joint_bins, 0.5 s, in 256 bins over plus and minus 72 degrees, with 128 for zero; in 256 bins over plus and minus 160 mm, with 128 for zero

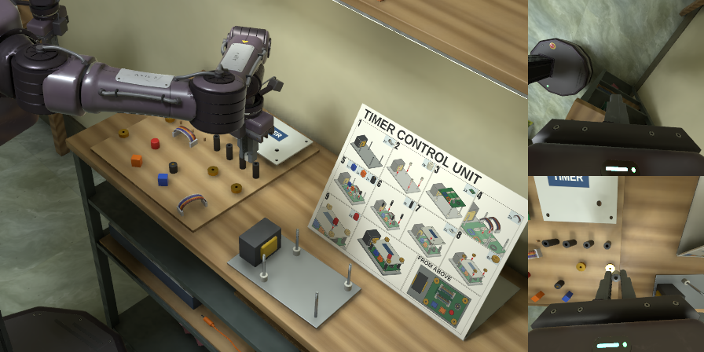R joints 84 65 -98 95 -77 -4 123, 467 -355 116, 0 0 -100, -4 -100 0, 15. L joints 110 49 -128 108 -64 6 -108, 453 251 137, 0 -1 -100, 96 29 0, 0. Torso joints 761. Base. Camera -636 -1239 1307, 59 45 -66, 61 -80 0

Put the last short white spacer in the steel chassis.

127 159 131 135 127 130 104 0 128 128 128 128 128 128 128 0 128 128 128 128
